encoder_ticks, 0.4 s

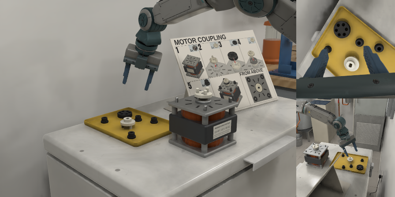R joints -40 49 -47 74 38 50 -136, 737 148 137, 38 -2 -92, -74 -61 -29, 64. Torso joints 492. Camera -86 934 423, 67 -68 -29, -72 -69 -2
1592,2604,1515,2887,2477,2613,502,64,492

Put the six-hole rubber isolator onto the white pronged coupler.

1622,2716,1523,2755,2383,2604,312,64,493
